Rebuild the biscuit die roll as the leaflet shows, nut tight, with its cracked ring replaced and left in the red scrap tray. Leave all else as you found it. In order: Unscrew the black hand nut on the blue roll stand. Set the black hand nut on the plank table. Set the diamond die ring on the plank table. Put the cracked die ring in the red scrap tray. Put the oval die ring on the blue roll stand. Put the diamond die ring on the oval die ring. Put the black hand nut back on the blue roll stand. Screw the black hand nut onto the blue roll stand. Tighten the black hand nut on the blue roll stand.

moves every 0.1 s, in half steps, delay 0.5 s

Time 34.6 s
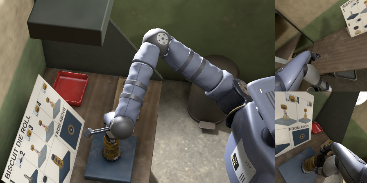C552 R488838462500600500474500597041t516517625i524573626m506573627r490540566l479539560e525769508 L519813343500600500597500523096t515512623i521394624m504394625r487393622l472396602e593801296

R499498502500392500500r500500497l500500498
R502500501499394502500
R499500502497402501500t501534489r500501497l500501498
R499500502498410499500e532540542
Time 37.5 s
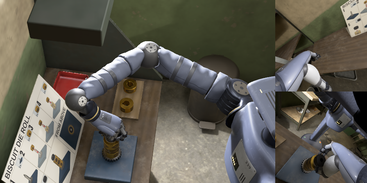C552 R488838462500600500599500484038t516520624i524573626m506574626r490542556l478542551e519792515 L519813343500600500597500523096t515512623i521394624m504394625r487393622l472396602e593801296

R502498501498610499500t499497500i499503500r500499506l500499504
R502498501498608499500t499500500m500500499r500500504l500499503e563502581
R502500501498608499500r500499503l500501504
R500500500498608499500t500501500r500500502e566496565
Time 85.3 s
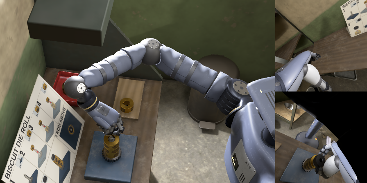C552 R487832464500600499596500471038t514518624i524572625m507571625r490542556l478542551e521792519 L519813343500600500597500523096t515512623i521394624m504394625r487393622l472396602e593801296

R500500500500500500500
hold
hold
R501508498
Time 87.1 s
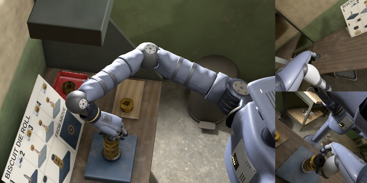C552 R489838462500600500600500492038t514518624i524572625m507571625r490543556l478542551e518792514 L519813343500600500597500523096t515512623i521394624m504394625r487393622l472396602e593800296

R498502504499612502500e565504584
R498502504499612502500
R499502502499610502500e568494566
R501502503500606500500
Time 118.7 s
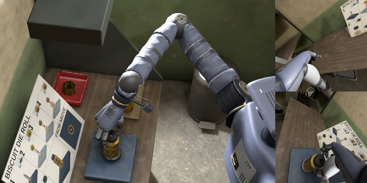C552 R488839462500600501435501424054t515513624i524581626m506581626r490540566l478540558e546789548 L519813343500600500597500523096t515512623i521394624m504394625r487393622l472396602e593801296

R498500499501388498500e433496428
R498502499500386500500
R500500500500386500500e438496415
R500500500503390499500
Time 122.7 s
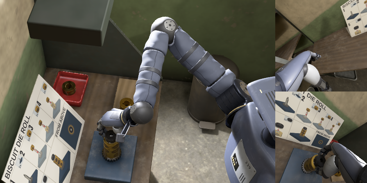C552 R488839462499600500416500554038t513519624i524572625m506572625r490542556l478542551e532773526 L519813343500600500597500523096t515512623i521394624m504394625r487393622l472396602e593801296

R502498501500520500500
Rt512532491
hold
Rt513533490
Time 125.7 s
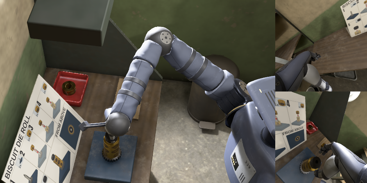C552 R489829462500600501490499599064t513507624i525585626m506587626r490541559l478540553e528763505 L519813343500600500597500523096t515512623i521394624m504394625r487393622l472396602e593800296

Rl500500502
R500500500501500498500
hold
hold
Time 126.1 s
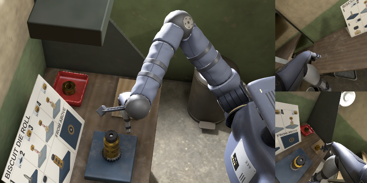C552 R502812465499600500483499598090t515494624i524599625m507599625r490540565l478539557e542750509 L519813343500600500597500523096t515512623i521394624m504394625r487393622l472396602e593801296

hold
hold
hold
hold
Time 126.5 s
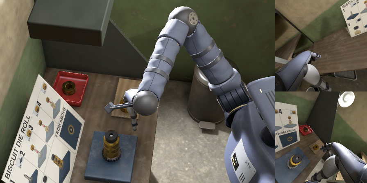C552 R505810465499600500481499598090t515494624i524599625m507599625r490540566l479539559e544748511 L519813343500600500597500523096t515512623i521394624m504394625r487393622l472396602e593800296

hold
hold
hold
hold
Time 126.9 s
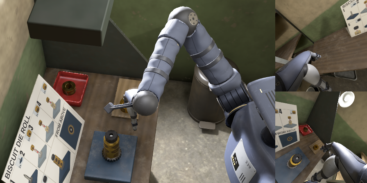C552 R505810465500600501481499598090t515494624i524599625m507599625r490540566l479539560e544748511 L519813343500600500597500523096t515512623i521394624m504394625r487393622l472396602e593800296

hold
hold
hold
hold
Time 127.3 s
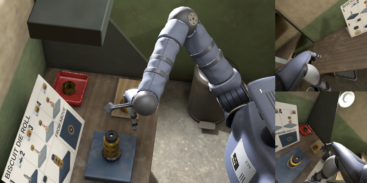C552 R505810465500600501481499598090t515494624i524599625m507599625r490540566l479539560e544748511 L519813343500600500597500523096t515512623i521394624m504394625r487393622l472396602e593800296

done
